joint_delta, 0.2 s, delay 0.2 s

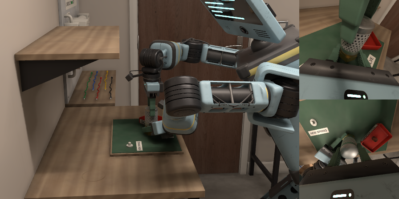R joints 129 5 -90 78 -81 92 54, 521 31 957, 0 0 -100, 32 -95 0, 49. L joints -49 146 50 125 -13 -44 -66, 521 32 884, 68 -63 -38, -68 -73 -1, 49. Torso joints 367. Base. Camera 248 1393 1423, 19 -94 -29, -98 -20 0

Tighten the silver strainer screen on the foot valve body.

R513501476502521477999491 L492499501498492498503490 T502 B500500500
